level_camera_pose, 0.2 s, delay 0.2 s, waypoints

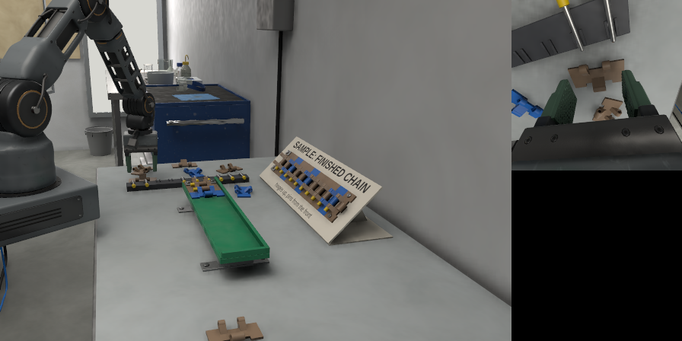R -330 413 1366, 0 100 -1, -98 0 -21, 62. Base. Camera 459, 1 29 96, 100 -2 0
R417603592500600499402500479062 B500500500

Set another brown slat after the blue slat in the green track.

R417604592500600500402500479062
